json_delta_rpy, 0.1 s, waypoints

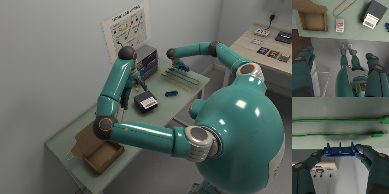R 575 -481 52, -1 -55 -84, 100 1 -2, 78, tips 0 -51 145, 12 45 146, -12 44 146. L 406 169 361, 0 0 -100, 0 -100 0, 126, tips 0 75 145, 12 -74 147, -12 -74 147. Base. Camera -171 645 1077, 52 -49 -70, -75 -66 -9

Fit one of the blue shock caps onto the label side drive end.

{"right": {"position": {"x": -10.3, "y": 29.4, "z": 25.1}, "rotation": {"roll": 1.3, "pitch": 9.3, "yaw": 25.0}, "grip": 0.51, "thumb": {"thumb_x": 0.0, "thumb_y": 11.0, "thumb_z": 0.0}, "index": {"index_x": 0.0, "index_y": -4.8, "index_z": 0.0}, "middle": {"middle_x": 0.0, "middle_y": -10.3, "middle_z": -0.6}}, "left": {"position": {"x": -0.5, "y": 0.2, "z": 0.0}}, "base": {"forward": -0.1, "left": 0.0, "turn_left": 0.0}}
